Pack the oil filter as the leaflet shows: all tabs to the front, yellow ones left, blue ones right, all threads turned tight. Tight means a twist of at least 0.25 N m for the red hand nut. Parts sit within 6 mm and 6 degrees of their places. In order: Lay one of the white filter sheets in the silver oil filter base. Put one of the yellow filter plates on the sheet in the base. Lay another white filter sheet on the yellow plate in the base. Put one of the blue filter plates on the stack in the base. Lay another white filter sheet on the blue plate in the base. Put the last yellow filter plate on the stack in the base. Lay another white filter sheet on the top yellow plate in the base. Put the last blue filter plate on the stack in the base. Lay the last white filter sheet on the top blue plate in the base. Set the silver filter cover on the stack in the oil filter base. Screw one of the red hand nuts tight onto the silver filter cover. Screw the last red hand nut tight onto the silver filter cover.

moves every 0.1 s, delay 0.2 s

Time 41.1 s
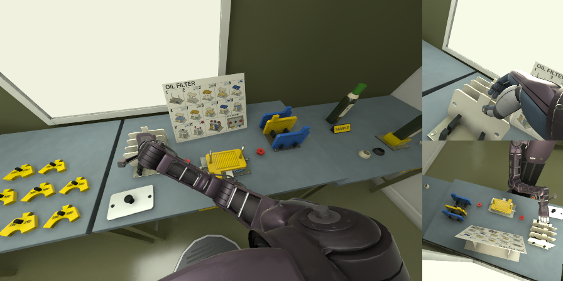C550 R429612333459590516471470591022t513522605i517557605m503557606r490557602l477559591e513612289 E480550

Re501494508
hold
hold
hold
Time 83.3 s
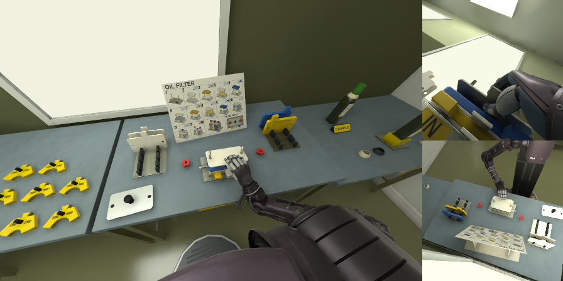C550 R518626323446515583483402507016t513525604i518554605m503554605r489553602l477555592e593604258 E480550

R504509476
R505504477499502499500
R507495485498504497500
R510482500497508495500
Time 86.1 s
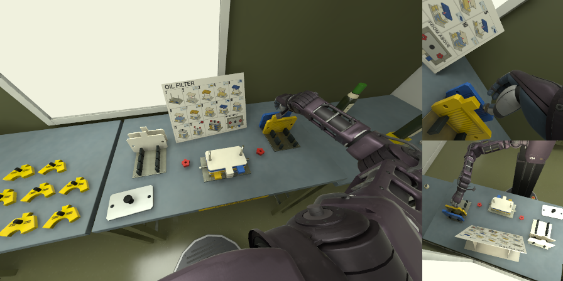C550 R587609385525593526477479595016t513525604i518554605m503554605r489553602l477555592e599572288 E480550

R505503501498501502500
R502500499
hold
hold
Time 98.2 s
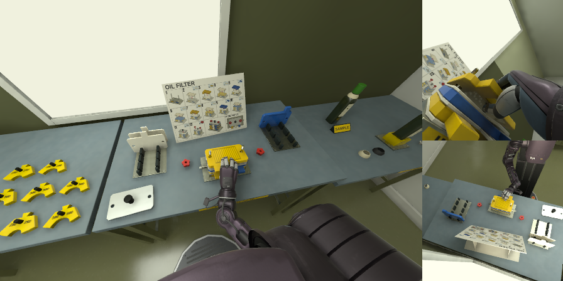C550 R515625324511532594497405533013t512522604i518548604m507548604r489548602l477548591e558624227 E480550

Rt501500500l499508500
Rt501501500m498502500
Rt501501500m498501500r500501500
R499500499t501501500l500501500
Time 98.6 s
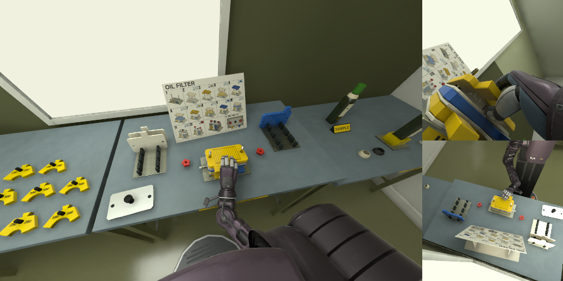C550 R515625324511532594497406533024t512520604i518557605m506557605r489557602l477557592e558624227 E480550

R500501497t501502500
R500501494m499500500
R501501488
R503501481
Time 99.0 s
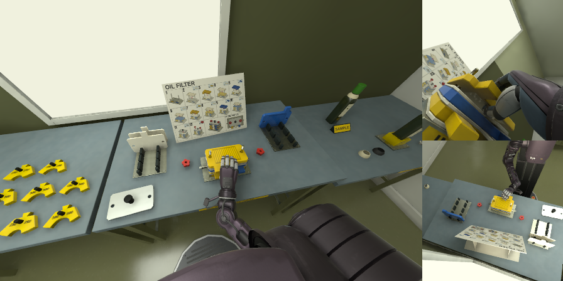C550 R516625323511532594497406533023t513521604i518557605m504557605r489557602l477559592e559624226 E480550

R503499476500499500500
R501495476500498501500
R495487486500494502500
R488480500499489503500
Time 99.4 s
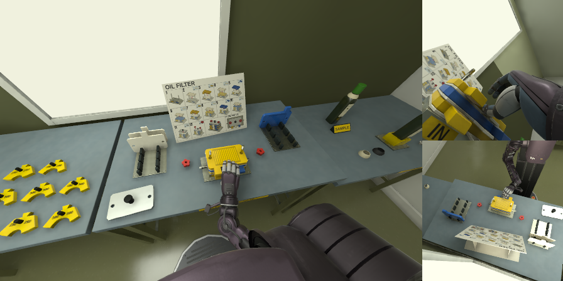C550 R517625316510532594497406533022t513522604i518557605m503557605r489557602l477559592e563621221 E480550

R479473517497484504500
R473470529496482505500e497508521
R468469535496480505500e489513528
R465472535496480506500e485515535
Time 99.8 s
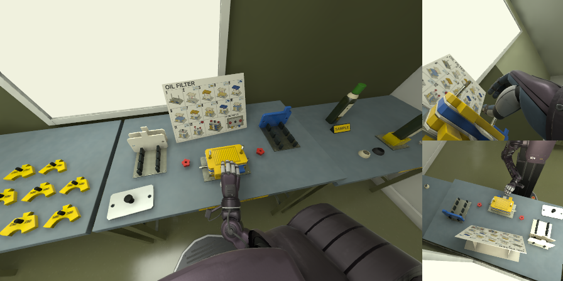C550 R511617317494535593496406535022t513522604i518557605m503557605r489557602l477559592e565621225 E480550

R459478532495481506500e485514544
R455486528492484506500e487511552
R448499523488488504500e482509554
R445509518484493502500e472507549
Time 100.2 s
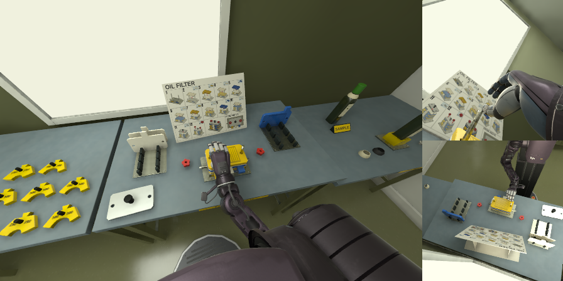C550 R497608330468539586495408539022t513522604i518557605m503557605r489557602l477559592e559627240 E480550

R442516514481498500500e461506543
R441517512480500498500e459501546
R441514513479500497500e460494555
R442509515478499496500e459487561
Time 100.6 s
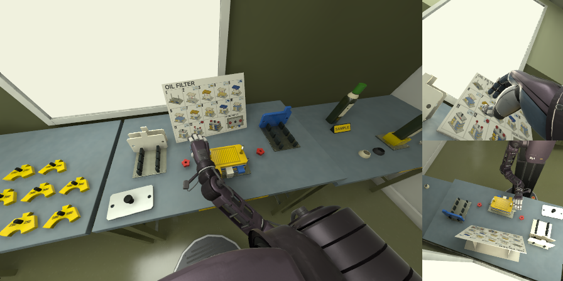C550 R476611336461555574494418557022t513522604i518557605m503557605r489557602l477559592e546629258 E480550

R443504518478498496500e452482554
R443499520478497497500e446479543
R443495522479496498500e442474536
R442492523479495499500e447466540
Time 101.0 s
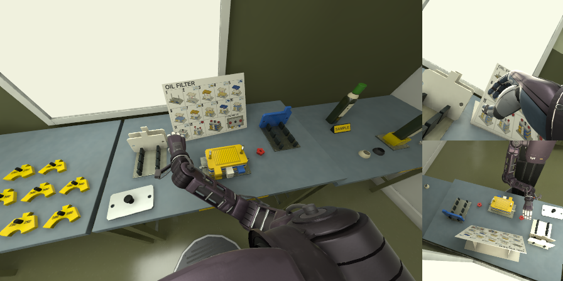C550 R454616342463575555490438578022t513522604i518557605m503557605r489557602l477559592e528623278 E480550

R444490524480494499500e456456546
R450489524481494500500e466449548
R463491519486496500500e476455537
R475493513490497501500e485466525
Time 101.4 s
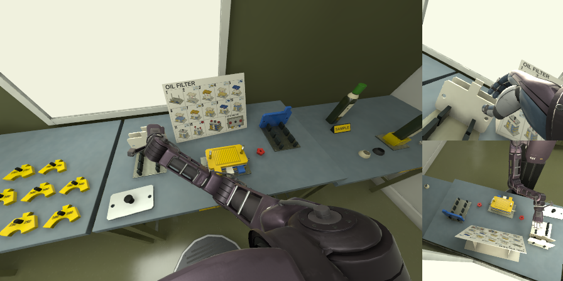C550 R432613350462588530483462591022t513522604i518557605m503557605r489557602l477559592e511607294 E480550

R487495506e494481514
R495497502498499501500e499490509
hold
hold
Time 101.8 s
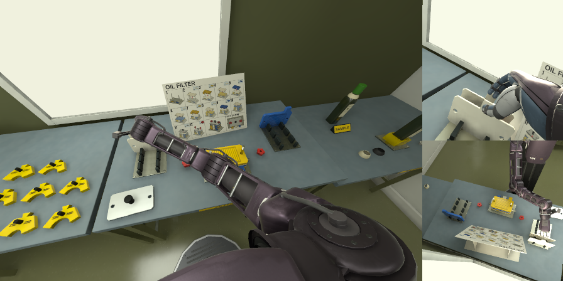C550 R423611355461590518480473594022t513522604i518557605m503557605r489557602l477559592e507598301 E480550

hold
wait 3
R501499498
hold
hold
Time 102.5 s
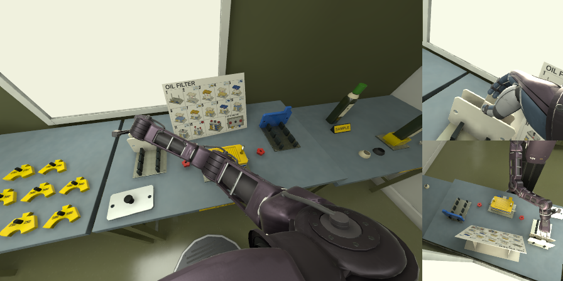C550 R423611355460590517480473594022t513522604i518557605m503557605r489557602l477559592e507597302 E480550

R500500499
hold
R500501499i500499500m500499500r500497500l500497500
R499506501497501499500t500510498i499495499m500498500e499495504
R498514504493502498500t499503500i500497500m500497500e499489507
R498525505489503498500t501514496i500493498m500497499e497486509
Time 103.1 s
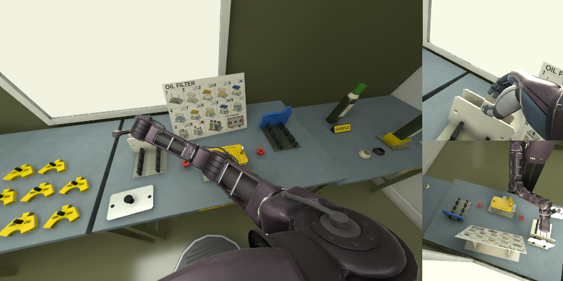C550 R424612355460590517480473594022t513522604i518556605m503557605r489556602l477558592e507597302 E480550

R499533504488503497500t500497501i500501500m500500501e496486507
R500531502490503498500m500500501e496489506
R500523501493502498500t499493502i500503501e497491504
R500512500m500499500e499495503
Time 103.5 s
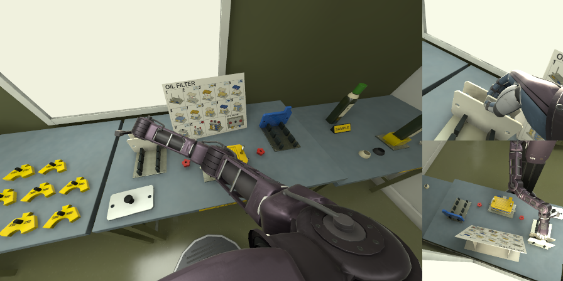C550 R423622356464593506483487598011t513530603i518552604m503555605r489554602l477556592e506592305 E480550

hold
hold
hold
hold
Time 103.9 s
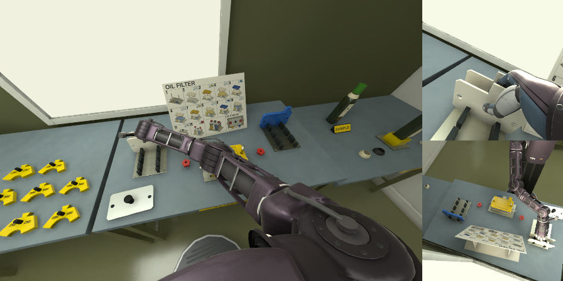C550 R423626356465594502484492598017t513525604i518554605m503554606r489554602l477556592e505591306 E480550

Rt500505500i500496500m500494499r500495500l500495500
hold
Rt500505500i500496500m500494500l500495500
Rt500504500i500495500m500495500r500495500l500495500
Rt500504500m500495500r500495500l500495500
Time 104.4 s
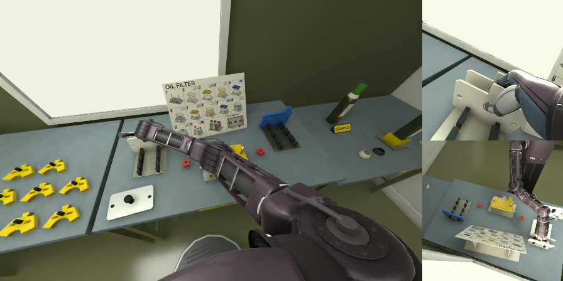C550 R423626356465594502484492598008t513529604i518551605m503549605r489550602l476552592e505591306 E480550

Rt500504500i500495500m500495500r500495500l501495500
Ri500495500m500498500r500495500l501495500
Rt500499500i500495500m500500499
Rt502516494i499493497m500495498r501498499l500495500
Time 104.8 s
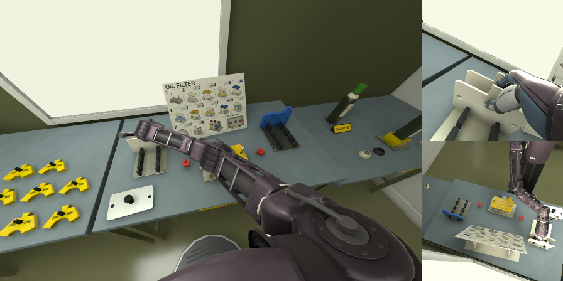C550 R423626356465594502484492598002t513531605i518546606m503545606r489545602l477546592e505591306 E480550

Rt504532483i499486492m501491495r501495498l500497500
Rt507542472i498481488m501488494r501494497
R500495499t506540473r501495498l502497499
R500489499r501494498l502496498e502493505
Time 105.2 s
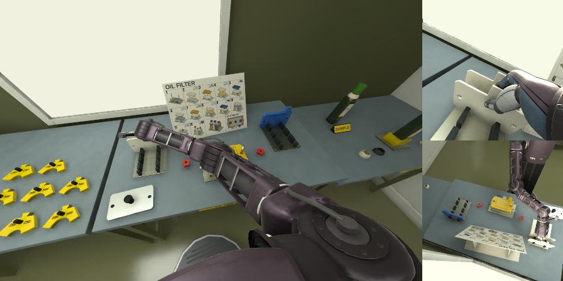C550 R423626356465594502483492598000t513533604i515543604m504543605r489543602l476544592e505591306 E480550

R501479499500500501500t506539474m500488493e505488510
R503473498501500501500r501494497e509488511
R510472497503498503500r502493497
R518477495505496506500
